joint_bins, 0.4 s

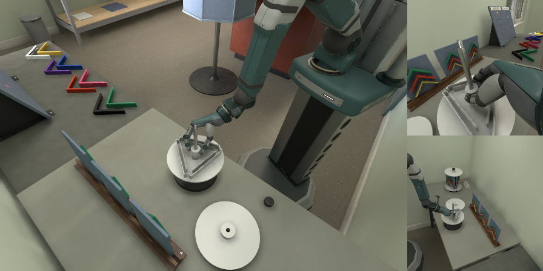R joints 4 46 125 -50 63, 623 -2 140, 57 50 -65, 65 -76 0, 25, tips 15 26 124, 21 66 125, 5 67 124. Torso joints 698. Base. Camera 838 381 706, -35 -56 -75, -86 51 3

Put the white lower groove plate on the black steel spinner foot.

128 164 111 109 128 28 128 128 128 128 128 128 128 128 128 128 128 128 128
